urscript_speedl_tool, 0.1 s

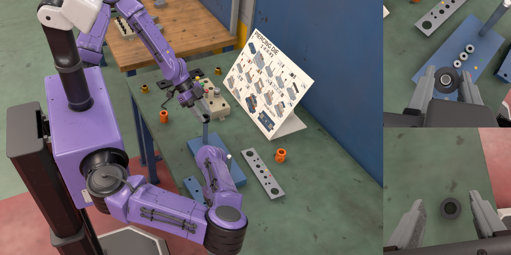R 103 1014 582, 23 83 -52, -92 0 -40, 60. L 44 901 943, 53 75 -40, -59 0 -80, 34. Base. Camera 1077, 0 71 70, 100 1 0

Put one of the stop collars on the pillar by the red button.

speedl(in_tool([0.000, 0.000, 0.000, 0.00, 0.00, 0.00]), a=5) # right
rq_move(93) # right
speedl(in_tool([0.000, 0.000, 0.000, 0.00, 0.00, 0.00]), a=5) # left
rq_move(189) # left
set_base([0.000, 0.000, 0.00])
